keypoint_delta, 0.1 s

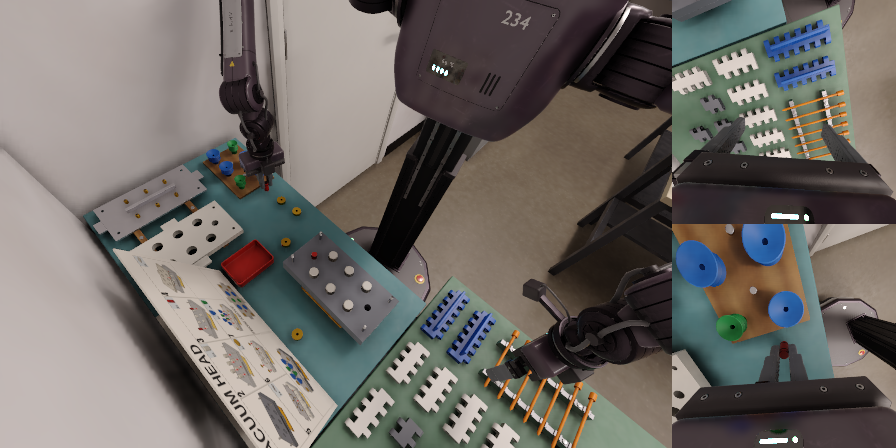R -143 699 601, 0 100 0, 84 0 54, 12. L 384 558 99, 0 100 0, 92 0 39, 110. Base. Camera 740, 8 83 55, 100 -9 0

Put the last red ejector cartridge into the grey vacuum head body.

R503467496510499506490499493 L500500500
